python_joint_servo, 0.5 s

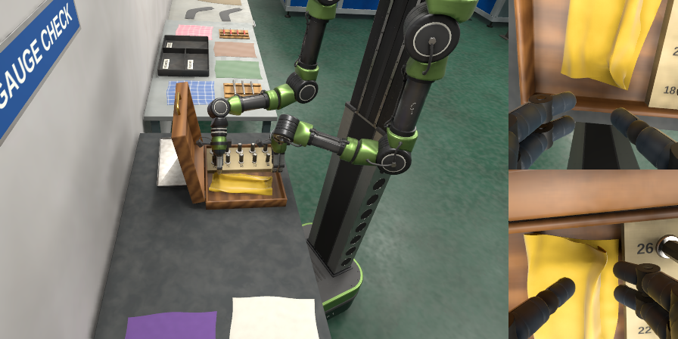R joints 6 -4 93 39 -80 101, 459 -191 78, 0 0 -100, -35 -94 0, 32, tips 0 -24 145, 12 25 147, -12 25 147. L joints -44 -11 108 37 -80 113, 279 -64 129, 0 -1 -100, -35 -94 1, 29, tips 0 24 146, 12 -23 147, -12 -23 147. Torso joints 841. Base. Camera 886 785 1015, -39 -64 -66, -88 46 7
right.servo_j([0.101, -0.066, 1.618, 0.683, -1.389, 1.758])
right.gripper.move(0.032)
right.move_thumb(0.000, -0.024, 0.145)
right.move_index(0.012, 0.025, 0.147)
right.move_middle(-0.012, 0.025, 0.147)
left.servo_j([-0.768, -0.192, 1.885, 0.650, -1.400, 1.965])
left.gripper.move(0.029)
left.move_thumb(0.000, 0.024, 0.146)
left.move_index(0.012, -0.023, 0.147)
left.move_middle(-0.012, -0.023, 0.147)
torso.move(0.841)
base.move(0.000, 0.000, 0.000)

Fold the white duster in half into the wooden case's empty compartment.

right.servo_j([-0.053, -0.097, 1.775, 0.641, -1.397, 1.962])
right.gripper.move(0.031)
right.move_thumb(0.000, -0.025, 0.145)
right.move_index(0.012, 0.023, 0.147)
right.move_middle(-0.012, 0.024, 0.147)
left.servo_j([-0.674, -0.247, 1.937, 0.671, -1.457, 1.890])
left.gripper.move(0.030)
